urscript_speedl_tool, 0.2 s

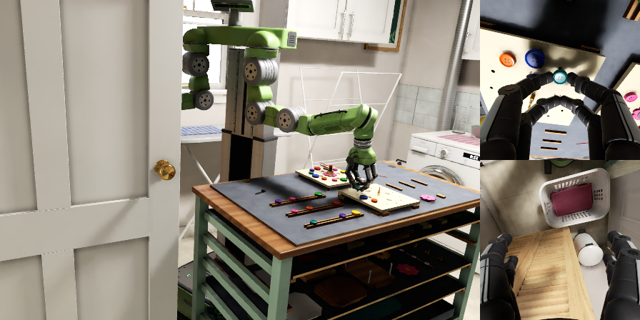R -574 418 1748, 0 100 0, 34 0 -94, 126, tips 18 -74 147, 18 74 147, -18 74 147, -18 -74 147. L 462 454 1368, 14 98 13, -67 0 74, 15, tips 18 15 147, 18 -16 146, -18 -5 143, -18 6 143. Base. Camera 522, 2 27 96, 100 -6 0

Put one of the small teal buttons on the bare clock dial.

speedl(in_tool([0.000, 0.000, 0.000, 0.00, 0.00, 0.00]), a=5) # right
rq_move(0) # right
set_thumb([0.000, 0.000, 0.000]) # right
set_index([0.000, 0.000, 0.000]) # right
set_middle([0.000, 0.000, 0.000]) # right
set_ring([0.000, 0.000, 0.000]) # right
speedl(in_tool([0.007, 0.000, 0.028, -0.03, 0.04, 0.00]), a=5) # left
rq_move(255) # left
set_thumb([0.000, 0.000, 0.000]) # left
set_index([0.000, 0.000, 0.000]) # left
set_middle([0.000, 0.000, 0.000]) # left
set_ring([0.000, 0.000, 0.000]) # left
set_base([0.000, 0.000, 0.00])
